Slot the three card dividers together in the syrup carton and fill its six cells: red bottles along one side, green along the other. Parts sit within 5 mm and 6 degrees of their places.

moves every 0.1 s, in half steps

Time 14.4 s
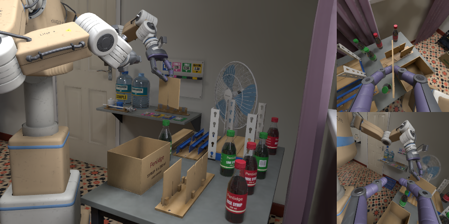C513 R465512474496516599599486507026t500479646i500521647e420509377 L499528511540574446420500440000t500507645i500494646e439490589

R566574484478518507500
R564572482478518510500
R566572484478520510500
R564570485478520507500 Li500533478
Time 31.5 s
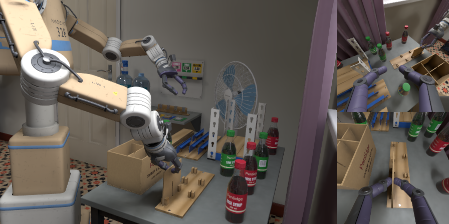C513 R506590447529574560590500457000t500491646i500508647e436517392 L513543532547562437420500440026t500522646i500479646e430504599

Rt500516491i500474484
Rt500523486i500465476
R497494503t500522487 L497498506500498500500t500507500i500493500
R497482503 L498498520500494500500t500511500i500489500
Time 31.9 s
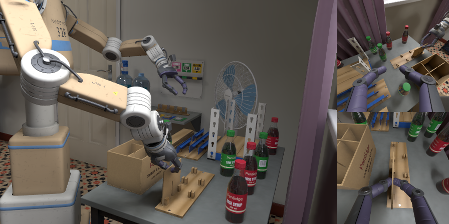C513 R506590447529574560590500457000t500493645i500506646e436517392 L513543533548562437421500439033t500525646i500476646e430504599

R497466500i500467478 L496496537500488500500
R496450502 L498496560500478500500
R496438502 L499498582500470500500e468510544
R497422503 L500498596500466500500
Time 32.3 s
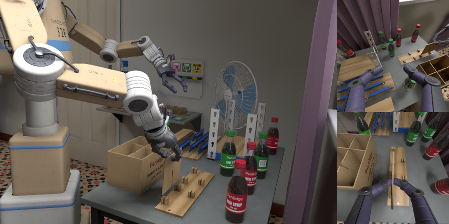C513 R506579447529575560590499457000t500493645i500506646e435515389 L513543547558562447432500426048t500532646i500468646e424506606

R499414501e510466477 L500498599500466500500
R497414500 L502496603501464499500
R497424500 L502498603501464499500
R497442500 L500496602500464500500
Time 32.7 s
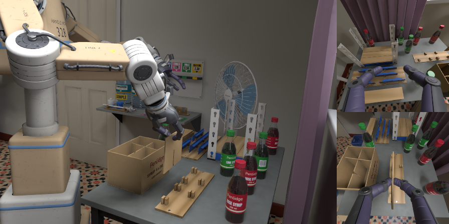C513 R506564447529575560590499457000t500493645i500506646e436508383 L514543566568562461451500413048t500532646i500468646e416508615

R497460503 L502496603500462500500
R499478501 L503498602500462500500
R497492500 L501500598500464500500
L501496595501466499500e483494519
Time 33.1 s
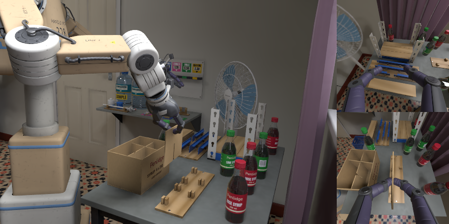C513 R506559447529574560590500457000t500493645i500506646e436506383 L515543591577562484479500402048t500532646i500468646e410509620

L499496585501470499500e487498512
L499496564500478500500e493508499
L500498543500484500500
L498498520
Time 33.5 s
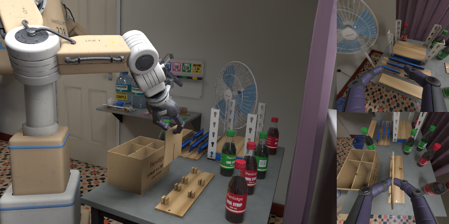C513 R506559447529574560590500457000t500493645i500506646e436506383 L516543604578562495494500400048t500532646i500468646e407509622

hold
hold
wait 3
L499498499
hold
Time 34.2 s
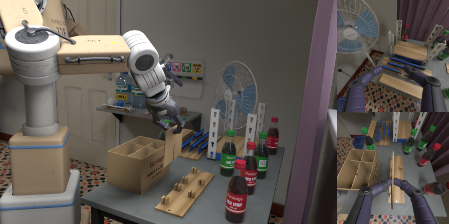C513 R506559447529574560590500457000t500493645i500506646e436506383 L516543604578562495494500400048t500532646i500468646e407509622

hold
hold
B500501499
B500503493
B500505484
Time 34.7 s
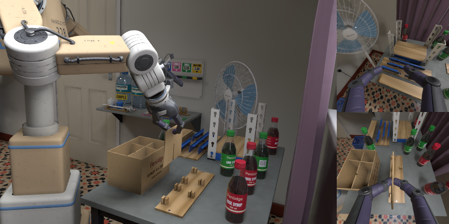C513 R505559446529574560590500456000t500493645i500506646e435506383 L517543603578562495493500400048t500532646i500468646e408509622

B501508475
B501512466
L497496500500498500500 B502515458
B502517452
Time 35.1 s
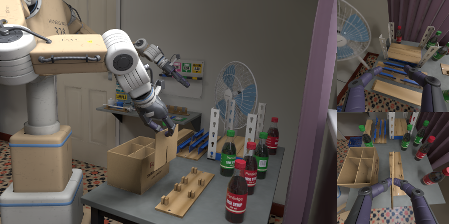C513 R499559439535574557585500448000t500493645i500506646e423506383 L525542594577562488484500401048t500532646i500468646e419509623

B502520444
L497498503 B502522437
B503524432
B504526426
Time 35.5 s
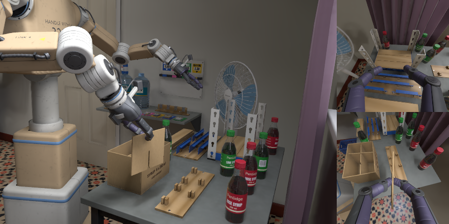C513 R485559428545574549574500433000t500493645i500506646e400506386 L539542576574562474467500406048t500532646i500468646e440509624

B504527424
B503528421
B503528419
B504529416
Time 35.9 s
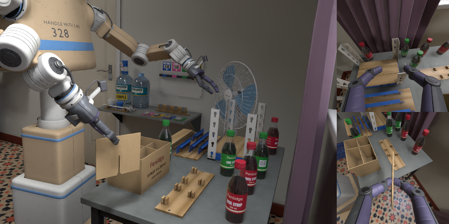C513 R464559418555574537556500417000t500493645i500506646e372506397 L552543548566562457446500416048t500532646i500468646e466509618

B504529417
B504529417
B504529420
B504527423
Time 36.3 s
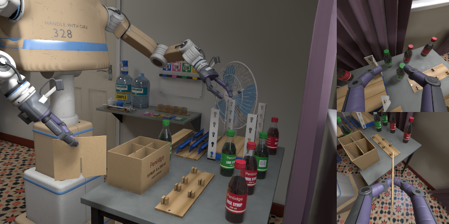C513 R441559412563574523534500406000t500493645i500506646e346506415 L558543518553562443427500432048t500532646i500468646e492509606

B504526425
B503525428
B502523436
B502521441
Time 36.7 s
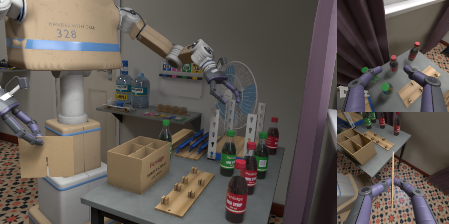C513 R420559412566574509514500401000t500493645i500506646e328506435 L557543490540562432414500449048t500532646i500468646e511509591

B502519448
B502516455
B502514461
B501510470
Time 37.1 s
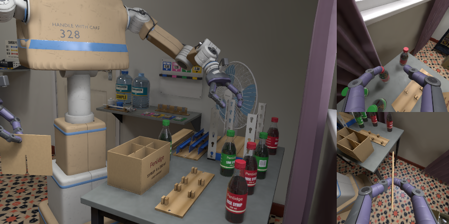C513 R407559415567574499500500400000t500493645i500506646e319506450 L553543473530562428408500462048t500532646i500468646e522509579

B501507478
B500504487
hold
hold
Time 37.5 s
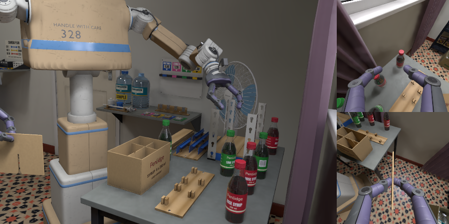C513 R402559416567574496495500400000t500493645i500506646e316506456 L551543467527562426406500466048t500532646i500468646e525509575

hold
hold
R515492508500502500500
R532486515500504500500
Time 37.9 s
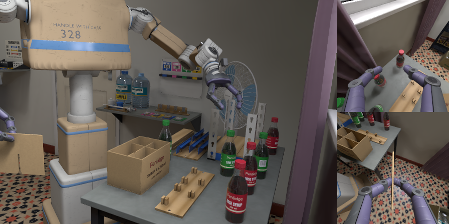C513 R403559416567574496495500400000t500493645i500506646e317506455 L551543468527562426406500466048t500532646i500468646e525509575

R558490525500508500500
R581494532500510500500
R594496536500512500500
R601496540499512499500
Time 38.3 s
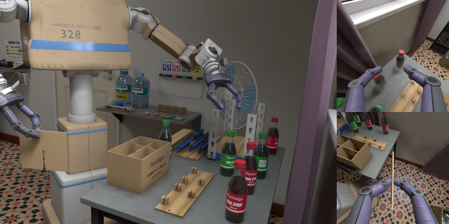C513 R419558422566575492488500401000t500493645i500506646e326512454 L551543468527562426406500466048t500532646i500468646e525509575

R600496544499512499500
R598496550499514499500
R594496557500514500500
R589496566500514500500
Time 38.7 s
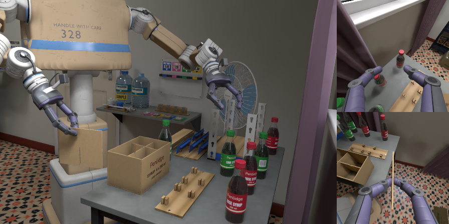C513 R440558432565574485478500402000t500493645i500506646e343519456 L551543468527562426406500466048t500532646i500468646e525509575

R579496573497514500500
R570496581499514499500
R560498589500512500500e573544562
R553498593500512500500e570552587
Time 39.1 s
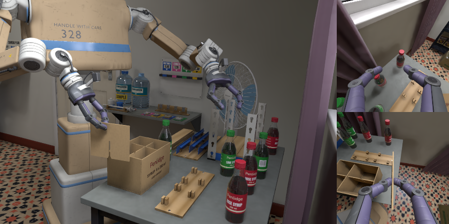C513 R457558449563574479469499405000t500493645i500506646e359526464 L551543468527562426406500466048t500532646i500468646e525509575

R548496596500514500500e553546588
R542496597499514499500e535526560
R538496596499512499500e527508527
R532498585500510500500e532490497
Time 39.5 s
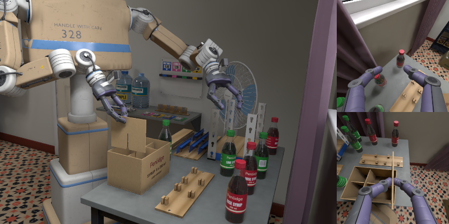C513 R467558469561574473460499408000t500493645i500506646e369533478 L551543468527562426406500466048t500532646i500468646e525509575

R523498564500508500500e532482488
R515498540499506499500e524486492
R505498521e513494498
Re506500500
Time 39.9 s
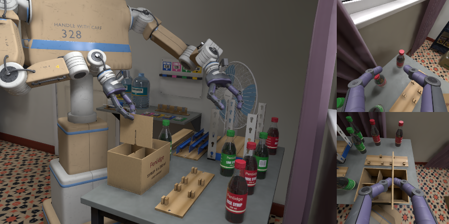C513 R471558479560574469456499410000t500493645i500506646e374530476 L551543468527562426406500466048t500532646i500468646e525509575

R497498500501500499500
hold
hold
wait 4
R494496500
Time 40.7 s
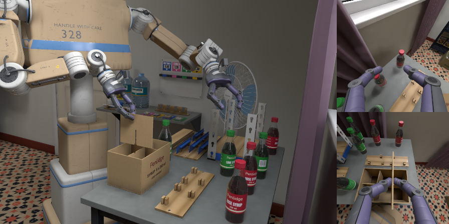C513 R471558479560574470456499410000t500493645i500506646e374531477 L551543468527562426406500466048t500532646i500468646e525509575

R493496499
R494498500
hold
hold
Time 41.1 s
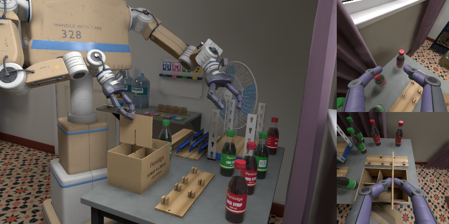C513 R471558479560574470456499410000t500493645i500506646e373531477 L551543468527562426406500466048t500532646i500468646e525509575

R500508500499502501500
R503518500499504501500
R500520500
R497518500
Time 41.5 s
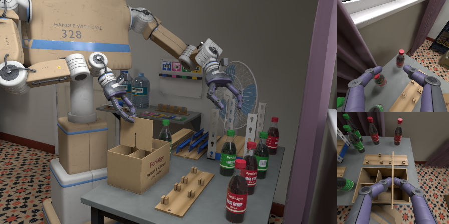C513 R471561479559574468454498411000t500493645i500506646e374529475 L551543468527562426406500466048t500532646i500468646e525509575

R496520502
R497520500
R499522501e496500499
R496526502e496502502
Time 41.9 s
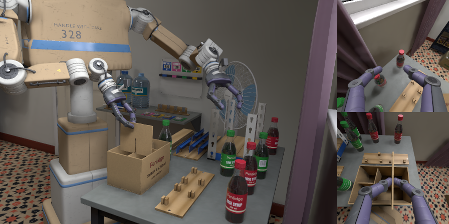C513 R471566479559574468454499411000t500493645i500506646e374529473 L551543468527562426406500466048t500532646i500468646e525509575

R496536502e496502502
R497546500e497500500
R496554502
R496554502e500506508
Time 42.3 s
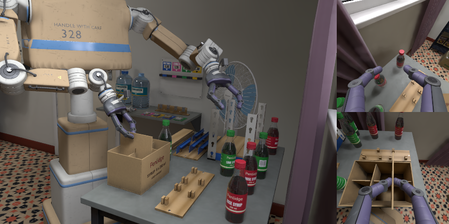C513 R471576479559575468454498411000t500493645i500506646e373529473 L551543468527562426406500466048t500532646i500468646e525509575

R497554500e500512518
R497554500
R496546502
R496538502
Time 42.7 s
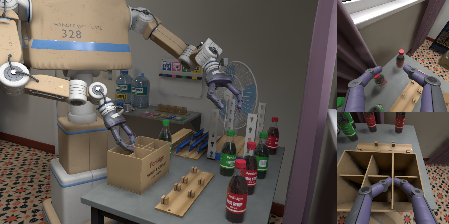C513 R471588479559575468454498411000t500493645i500506646e373531477 L551543468527562426406500466048t500532646i500468646e525509575

R496524502
R496516502
R497506500
hold
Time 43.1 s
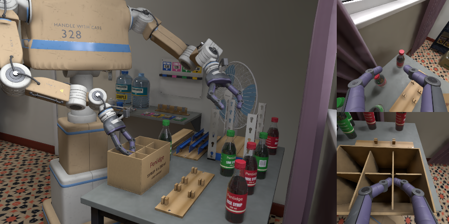C513 R471592479559574468454499411000t500493645i500506646e374531478 L551543468527562426406500466048t500532646i500468646e525509575

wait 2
R497500500t500517491i500475485
Rt500506497i500491496
R497498500t500499500i500501500
R497494500t500497500i500503500
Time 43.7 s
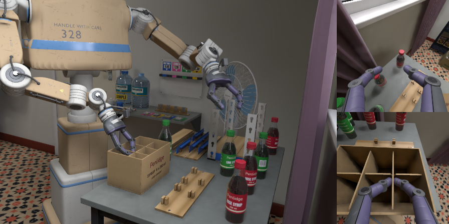C513 R471592479559574468454499411000t500491645i500508646e374531478 L551543468527562426406500466048t500532646i500468646e525509575

R497482500t500495500i500504500
R499470501t500487500i500514500
R497462506t500489501i500512500
R499462516500498500500t500493501
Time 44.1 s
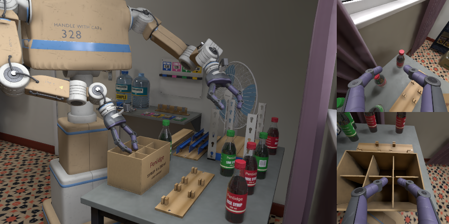C513 R471587479559574469454499411021t500480645i500518646e373531477 L551543468527562426406500466048t500532646i500468646e525509575

R505472537503496503500
R512484556505494507500e524500521
R512492562505492507500
R509500556503492505500
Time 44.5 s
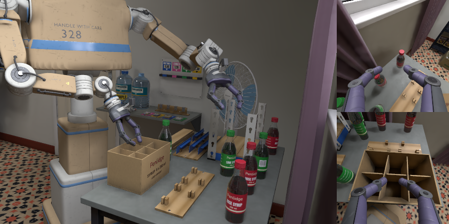C513 R474584491557578474459499409026t500478646i500521646e377531480 L552543468527562426406500466048t500532646i500468646e525509575

R504512538
R501520520501498501500
R497524506
R497522503
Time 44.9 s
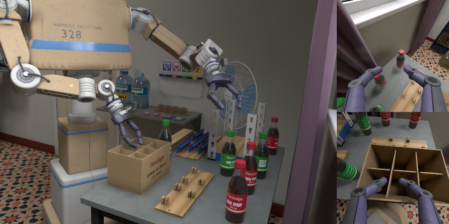C513 R474588495556579475460499408026t500478646i500521646e379532484 L551543468527562426406500466048t500532646i500468646e525509575

R496514499
R494506495
R494500492
R494498492
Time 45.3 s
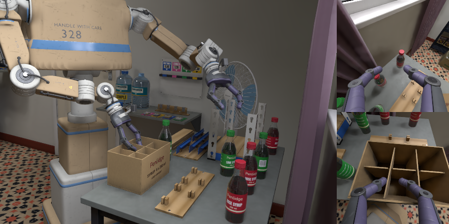C513 R474590494557579475460500408026t500478646i500521646e378532484 L551543468527562426406500466048t500532646i500468646e525509575

hold
R496496499
hold
hold
hold
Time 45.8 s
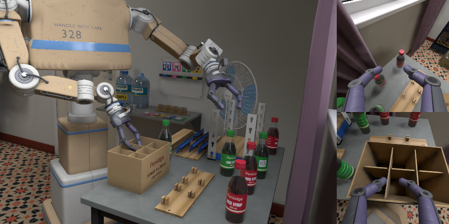C513 R474590493557579475460500408026t500478646i500521646e378532484 L551543468527562426406500466048t500532646i500468646e525509575

R499490504 L510510501500498500500
R500480508 L526526501
R502456507 L544546502501496501500
R499434501 L557558502503492500500
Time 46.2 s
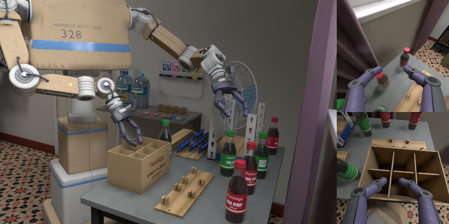C513 R474584494557579475460500408026t500478646i500521646e378532484 L559550468528563428407499464048t500532646i500468646e524510574

R495416485501496499500e489500488 L562564502503492500500
R492410464500490497500 L557562502503492500500
R489420434498484493500 L546548503
R485440412498478490500 L527530503501496499500
